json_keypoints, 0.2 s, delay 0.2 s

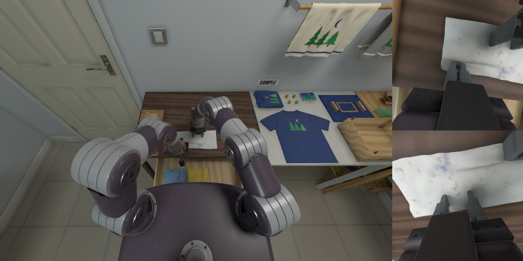R 516 -10 794, 1 0 -100, -3 100 0, 44. L 435 89 799, 48 0 -88, -1 -100 0, 10. Base. Head 0 57. Camera 12 0 1635, 54 0 -84, 0 -100 0
{"right": {"points": [515.2, -9.7, 914.4, 517.3, -41.9, 794.5, 515.6, 22.4, 794.4]}, "left": {"points": [377.5, 88.9, 904.0, 434.6, 73.7, 798.5, 434.9, 103.4, 798.5]}, "base": [0.0, 0.0, 0.000], "head": [0.002, 1.001]}

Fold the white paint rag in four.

{"right": {"points": [519.7, -8.0, 914.3, 523.0, -40.2, 794.4, 520.5, 24.0, 794.3]}, "left": {"points": [377.5, 89.1, 902.3, 434.4, 73.8, 796.6, 434.6, 103.8, 796.7]}, "base": [-0.1, 0.0, 0.000]}
